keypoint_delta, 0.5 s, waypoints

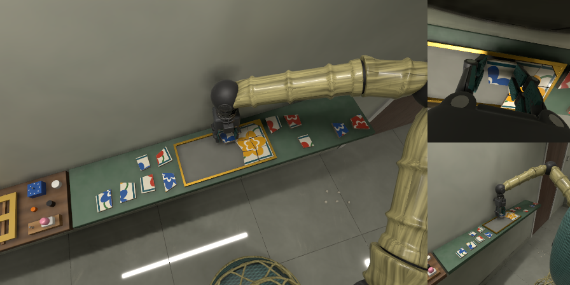R 13 810 404, 0 100 0, 99 0 17, 56. Base. Camera 856, -3 91 41, 100 4 0

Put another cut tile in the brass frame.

R500511499506500502497500500 B500500500
